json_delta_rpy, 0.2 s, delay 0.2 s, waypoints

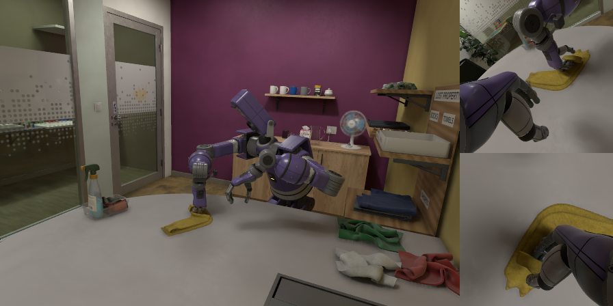R 538 -22 42, -25 -73 -64, 21 60 -77, 31, tips 15 25 125, 21 68 125, 4 74 125, -13 69 122. L 498 242 153, 0 -1 -100, -76 65 -1, 46, tips 15 -16 124, 21 -77 125, 4 -78 125, -13 -78 121. Base. Camera 1229 1098 617, -60 -77 -22, -79 61 4

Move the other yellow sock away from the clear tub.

{"right": {"position": {"x": -2.3, "y": -8.5, "z": 24.0}, "rotation": {"roll": 11.4, "pitch": -3.9, "yaw": -0.3}, "grip": 0.36, "thumb": {"thumb_x": 0.0, "thumb_y": -3.6, "thumb_z": 0.0}, "index": {"index_x": 0.0, "index_y": 4.4, "index_z": 0.0}, "middle": {"middle_x": 0.0, "middle_y": -0.9, "middle_z": 0.0}, "ring": {"ring_x": 0.0, "ring_y": 3.5, "ring_z": 0.0}}, "left": {"position": {"x": 0.2, "y": -0.4, "z": 0.1}, "rotation": {"roll": 0.0, "pitch": 0.0, "yaw": 0.2}, "thumb": {"thumb_x": 0.1, "thumb_y": -0.6, "thumb_z": 0.0}, "index": {"index_x": 0.0, "index_y": -0.2, "index_z": 0.0}, "middle": {"middle_x": 0.0, "middle_y": 1.0, "middle_z": -0.1}, "ring": {"ring_x": 0.0, "ring_y": -0.2, "ring_z": 0.0}}, "base": {"forward": 0.3, "left": -0.4, "turn_left": 0.0}}
